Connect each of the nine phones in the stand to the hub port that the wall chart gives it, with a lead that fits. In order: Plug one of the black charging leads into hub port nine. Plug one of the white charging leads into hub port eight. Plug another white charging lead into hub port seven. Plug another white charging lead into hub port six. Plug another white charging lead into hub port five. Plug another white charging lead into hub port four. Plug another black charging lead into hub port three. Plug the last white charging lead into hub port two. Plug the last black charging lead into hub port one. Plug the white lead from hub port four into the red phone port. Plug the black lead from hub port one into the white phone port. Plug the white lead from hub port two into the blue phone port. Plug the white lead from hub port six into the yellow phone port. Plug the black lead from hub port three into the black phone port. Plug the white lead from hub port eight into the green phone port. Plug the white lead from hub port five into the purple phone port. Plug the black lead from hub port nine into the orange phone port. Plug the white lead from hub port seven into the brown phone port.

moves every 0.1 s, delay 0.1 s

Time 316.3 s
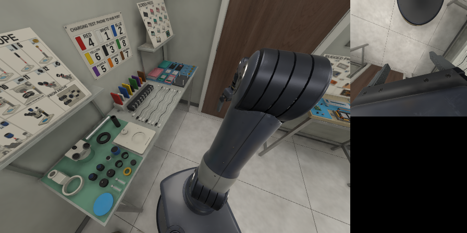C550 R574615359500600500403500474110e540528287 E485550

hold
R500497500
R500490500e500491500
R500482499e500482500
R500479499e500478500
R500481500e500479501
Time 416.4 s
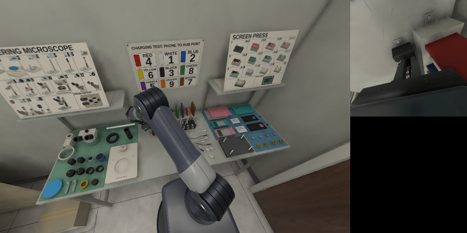C549 R462677379538590522480485597015e481566321 E488548

hold
R501500499500500500510
R501500499500500500503
R504493499
R508480499
R510478497
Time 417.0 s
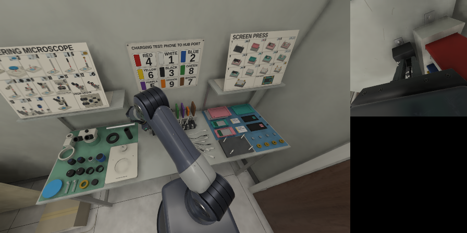C549 R463676379538590522480485597018e482565320 E488548

R508487494
R505498494
R503505497
R502508501
R502508503
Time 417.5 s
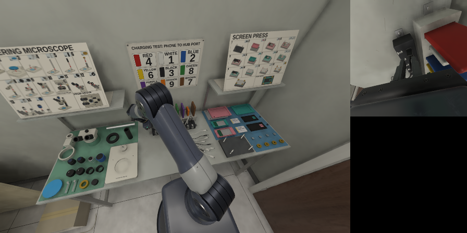C549 R466671377538590522479485597018e485561318 E488548

R502508503
R502508503
R502506502
hold
hold
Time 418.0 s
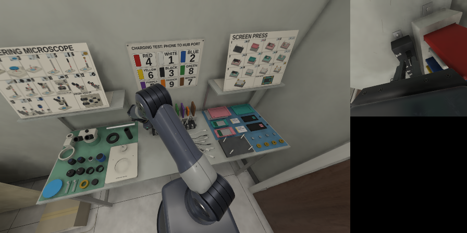C549 R465673379538590522480484597018e484562320 E488548

R502500500
R500493499499500501500
R491489496498500507500
R482488493497499512500
R486489488494496509500
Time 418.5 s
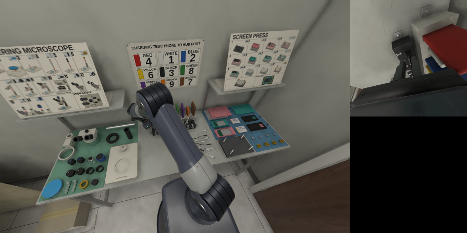C549 R464671378534592521480485597018e485560318 E488548

R496488483491492503500
R503484476488487501500
R507482469484483501500
R516483468482482501500
R524485470482481501500
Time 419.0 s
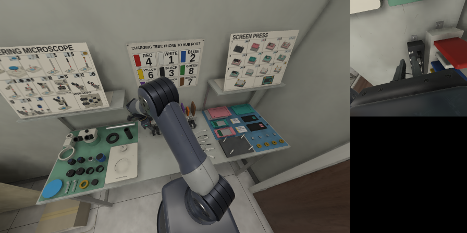C549 R461663367523597507463502593018e490552313 E488548

R528487472482481501500
R530488473482482501500
R531490474482482501500
R533493477482481501500
R535500482482481501500
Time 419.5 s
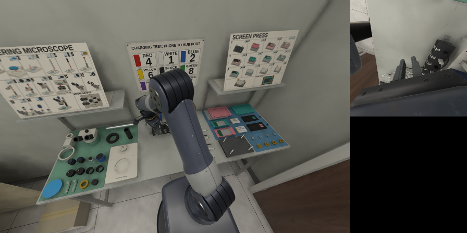C549 R475657352523596483433528569018e499545310 E488548

R537507487483481500500
R538510489482481500500
R538511490482481501500
R538511491483481501500
R539511492483481500500
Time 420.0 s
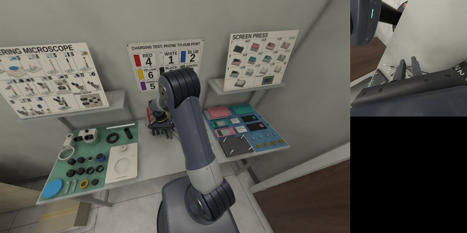C549 R495660344532587462414544528018e504547316 E488548

R538511492483481500500
R538511491483482501500
R538511492483482501500
R539511492482481501500
R537511492483481501500
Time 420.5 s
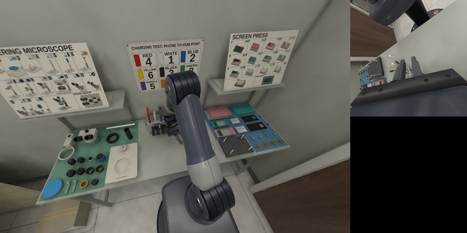C549 R516667340547572449412544481018e507554326 E488548

R538511492483480501500
R537511493484481500500
R537512493484481500500
R537512493483481501500
R536512493483481501500
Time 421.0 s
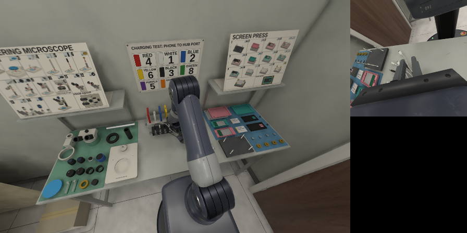C549 R537673336565556448426529439018e509563335 E488548

R530515494483481501500
R524518494483481501500
R516516495487485501500
R509512496492490500500
R505506498496494500500
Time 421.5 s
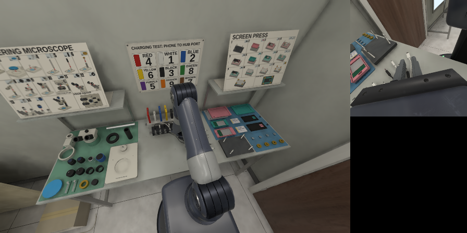C549 R551682333580542458452504413018e509574342 E488548

R502502499
hold
hold
hold
hold
R511502494500499500500
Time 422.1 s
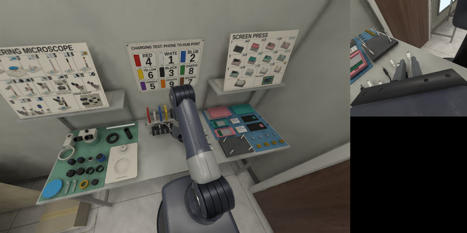C549 R553684333582541460456500410018e508576343 E488548

R522504489
R522504489501499501500
R516504492
R511506495
R508507497
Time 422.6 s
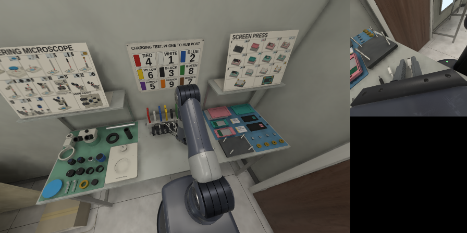C549 R561686328583542462458501409018e514577345 E488548

R504506498
R501505498
hold
R500502499500500500500
hold
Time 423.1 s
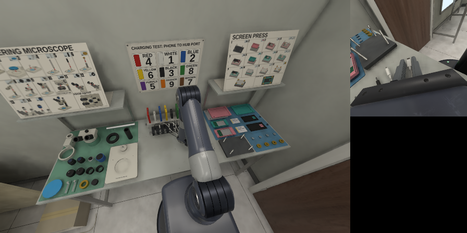C549 R563688328583541462458501409018e515580346 E488548

hold
R500501499500500501482
hold
R500500499
hold
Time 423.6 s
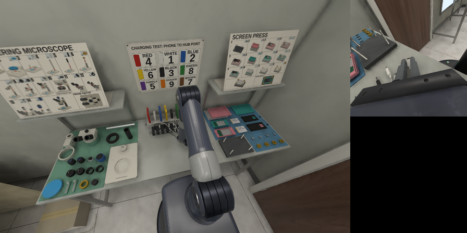C549 R563688328583541462458501409011e515580346 E488548

hold
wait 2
R498492500500500501500
R494482502501499503500
R487468506501497508500
R479459510501496513500
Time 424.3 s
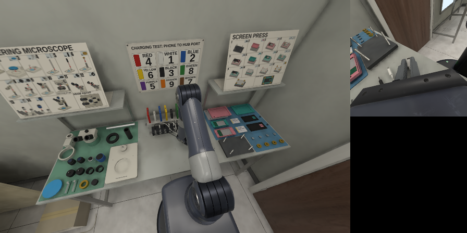C549 R561684328582543463459500409011e514575344 E488548

R468461515502495516500
R460471519502495517500
R453477523502495517500
R450481525502495518500
R450483525502495518500
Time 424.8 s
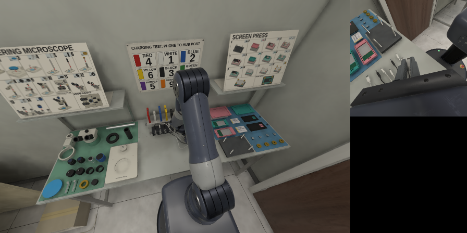C549 R542666338569567472469493405011e512549323 E488548

R448483526502494519500
R449484525502494518500
R449483526502495518500
R449483526502495518500
R447483526502495519500
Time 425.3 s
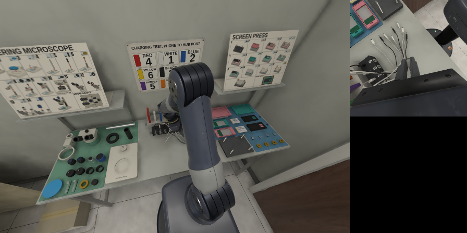C549 R514656352545587481483488402011e511542312 E488548

R447484526502495519500
R448484526502494519500
R448484526502494518500
R449484526502495518500
R450485527502495519500
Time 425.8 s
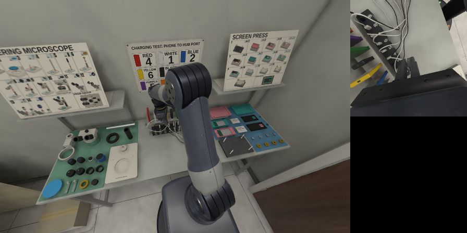C549 R484646366515598488499488401011e508542311 E488548

R453485529503495519500
R460488536503495519500
R468491543502495519500
R475497545502495518500
R478503542502495518500
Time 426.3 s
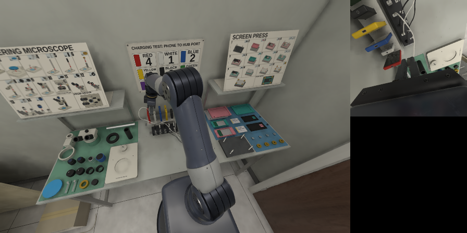C549 R460639384481598492512494401011e506548319 E488548

R484510530502496515500
R489514519502497511500
R496509508501499506500
R500504502
hold
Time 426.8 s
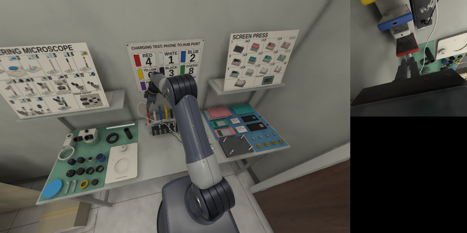C549 R452643398460591492520501402011e506558329 E488548

R501500499
hold
R501502499
R502508499499499500500
R502512499
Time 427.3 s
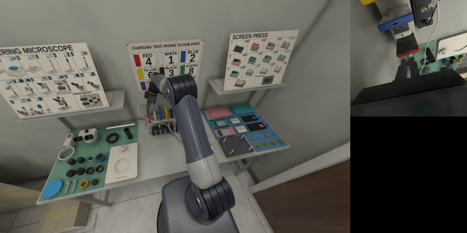C549 R452644398460591492520501402011e506559330 E488548

R501509499500499500500
R501506499
R501507499
R502510499
R502512499
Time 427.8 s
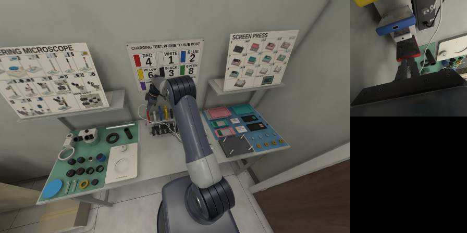C549 R452648398459591491521500402011e505561332 E488548

R501512499
R501505499
R501503499
hold
hold
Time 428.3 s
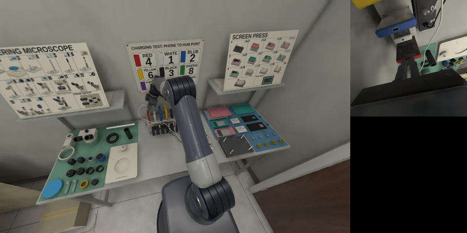C549 R452649398459591491521500402011e505561332 E488548

R501502499500500499510
R501502499500500499505
hold
R500500499
R501499499
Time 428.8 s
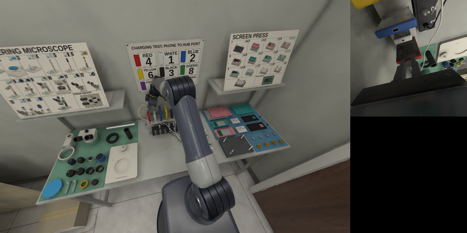C549 R452650398460591491521500402016e505561332 E488548

R505495500500500501500
R511491501
R515488502501500497500
R517488503502500492500
R514489493501501490500
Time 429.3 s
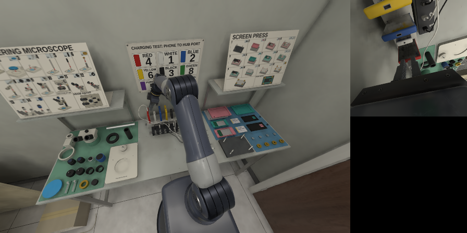C549 R457646399463593492521500402016e507560331 E488548

R512491480500503489500
R518493467499505486500
R527495459498506481500
R536500458498507479500
R543505459497507478500
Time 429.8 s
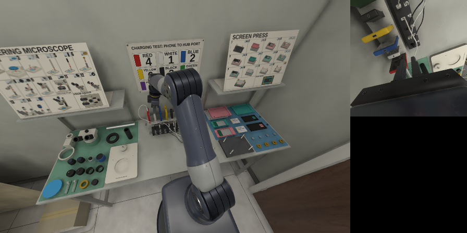C549 R468643384489599493512494401016e507550321 E488548

R546509461497507478500
R547511462497507477500
R546515466497507477500
R546521471498508477500
R546526475498508478500
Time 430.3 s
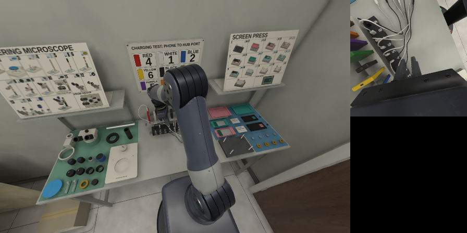C549 R492649365529595487494488401016e507543312 E488548

R546529478497507478500
R547531478497507477500
R545531479497508478500
R545531479498508478500
R545531479498507478500
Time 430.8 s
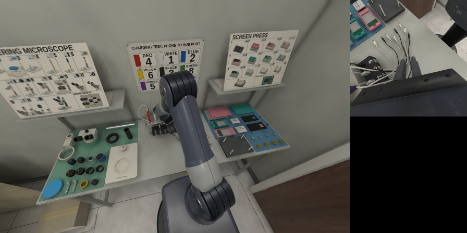C549 R517666353562575476475490404016e503552322 E488548

R542531480497507478500
R538531482497507478500
R529527486498506482500
R518521490499504486500
R509512495500502492500
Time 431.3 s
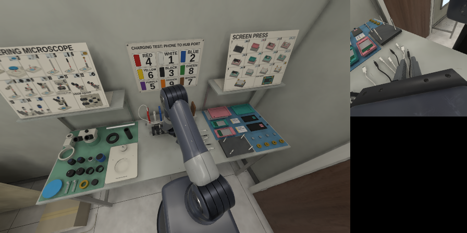C549 R537682344582545464461499408016e500574339 E488548

R503504498500501497500
hold
hold
hold
R512500494500500501500
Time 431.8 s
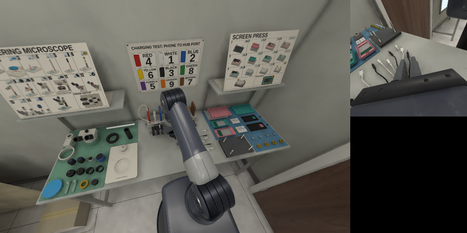C549 R538684343584541463459500409016e499580342 E488548

R522501489
R522502490501499501500
R516503493
R510503495500500500500
R506503496
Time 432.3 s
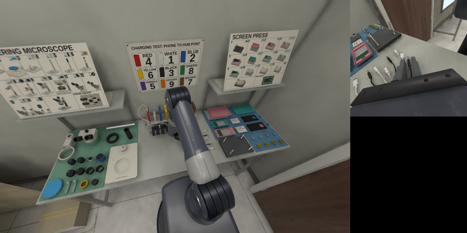C549 R547686339583542464460501408016e504579343 E488548

R503502497
R501501497
R501501497
R501503498
R501504499
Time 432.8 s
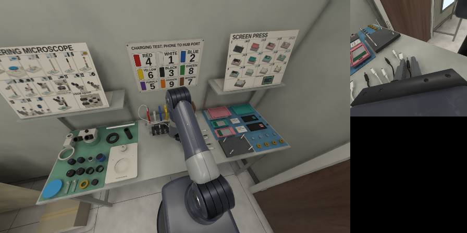C549 R548687338583542464460500408016e504580343 E488548

R501504499
R501504499
hold
hold
R501502500500500501484
R501501500
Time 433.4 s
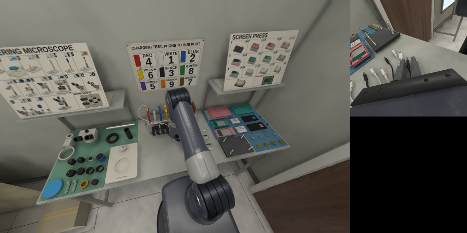C549 R548688338584541464460501408016e504581344 E488548

R501501499
hold
hold
hold
hold
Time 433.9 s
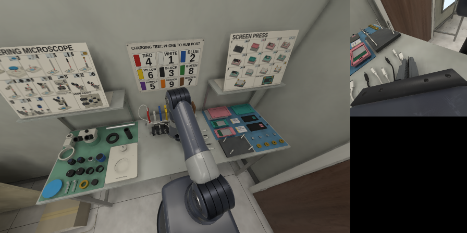C549 R548688338584541464460501408007e504581344 E488548

R498493499500500502500
R494483500501500505500
R487468505503500510500
R479459510505499516500
R469462515507498520500
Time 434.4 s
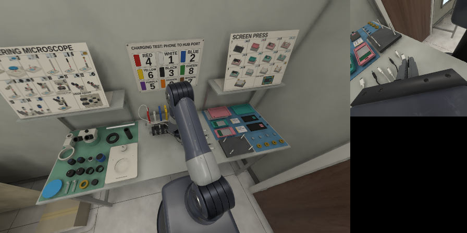C549 R543677340579552466461499408007e505570338 E488548

R461470520507498521500
R454475525507498522500
R452480527507498523500
R451482527507498523500
R451482527508498522500
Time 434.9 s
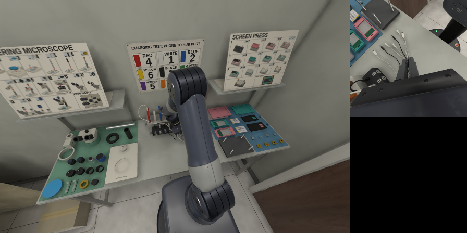C549 R520663353552583478466497406007e509548320 E488548

R451482527508498522500
R450482528507498523500
R450482528507498523500
R450482528508498523500
R451483529508498523500
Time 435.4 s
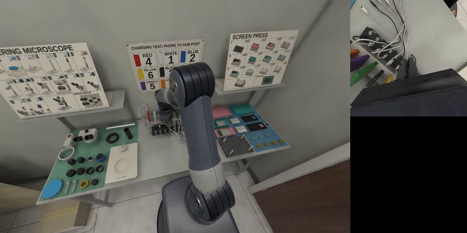C549 R492652368513599493471497404007e511542312 E488548

R453485531507498523500
R461490537507498523500
R469495543507498523500
R475502545507499521500
R478508542506499517500
